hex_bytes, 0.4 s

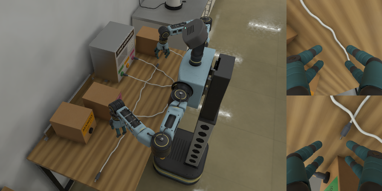R 142 1179 1411, -1 100 6, -99 0 -11, 47, tips 19 -31 131, 19 32 131, -19 31 131, -19 -31 131. L -149 1161 719, -6 100 -1, 51 2 -86, 47, tips 19 31 131, 19 -32 131, -19 -31 131, -19 31 131. Base. Camera 2118, 0 76 65, 100 0 0

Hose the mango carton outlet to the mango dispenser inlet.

92791483B81E7FBB32949800800800800800800800800800800800800384AB68EF7C4812483959800800800800800800800800800800800800800800800
